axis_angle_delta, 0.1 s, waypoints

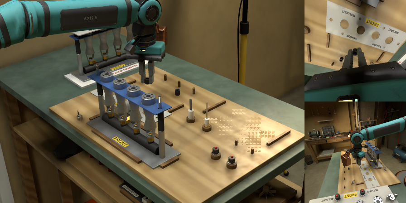R 776 129 943, 0 0 -100, -73 69 0, 15. Camera 218 -1101 1608, 37 79 -48, 89 -44 -5

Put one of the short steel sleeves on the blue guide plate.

position: -10.1 -2.8 11.0; rotation: 0.00 -0.02 1.00 7.2; gripper: 0.0
